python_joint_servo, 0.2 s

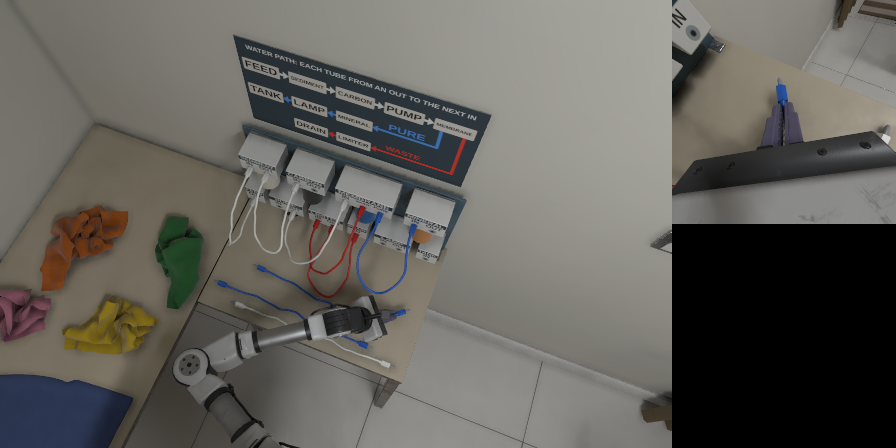R joints -65 80 93 128 108 49 -8, 705 -132 46, 41 -58 -70, -84 -54 -4, 4. Torso joints 546. Base. Camera 302 -85 1535, 39 10 -91, 24 -97 -1
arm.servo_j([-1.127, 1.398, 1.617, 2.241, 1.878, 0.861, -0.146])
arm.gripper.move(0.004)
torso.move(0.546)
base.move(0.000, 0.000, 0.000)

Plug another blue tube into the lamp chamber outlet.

arm.servo_j([-1.117, 1.385, 1.614, 2.314, 2.128, 0.939, -0.415])
arm.gripper.move(0.000)
